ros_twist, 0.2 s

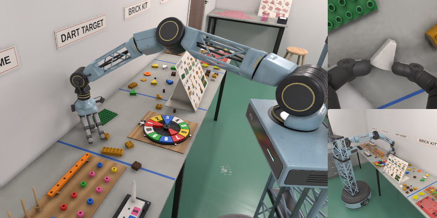R 854 -341 13, -2 4 -100, -57 82 4, 31, tips 0 -30 158, 30 111 168, 0 25 160, -30 113 166. Base. Camera 521 734 826, -3 -85 -53, -100 0 6

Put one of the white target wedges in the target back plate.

twist: {linear: {x: 0.001, y: -0.001, z: 0.017}, angular: {x: 0.00, y: 0.00, z: 0.00}}
gripper: {position: 0.016}
thumb: {thumb_x: 0.000, thumb_y: 0.000, thumb_z: 0.000}
index: {index_x: 0.000, index_y: -0.018, index_z: 0.007}
middle: {middle_x: 0.000, middle_y: 0.000, middle_z: 0.000}
ring: {ring_x: 0.000, ring_y: -0.034, ring_z: 0.022}
cmd_vel: {linear: {x: 0.000, y: 0.000}, angular: {z: 0.00}}
